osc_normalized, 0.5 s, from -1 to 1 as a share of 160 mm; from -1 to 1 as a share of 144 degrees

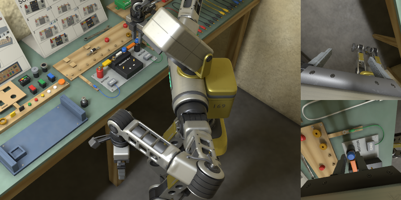R 217 -481 941, 0 0 -100, -70 71 0, 30. L 293 312 1116, 0 0 -100, 0 -100 0, 110. Base. Camera 277 1031 2279, -6 -64 -76, -100 5 4

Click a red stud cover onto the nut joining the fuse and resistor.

[0.020, -0.065, 0.120, 0.001, 0.000, 0.014, 0.46, 0.000, 0.000, 0.000, 0.000, 0.000, 0.000, -1.00, 0.000, 0.000, 0.000]
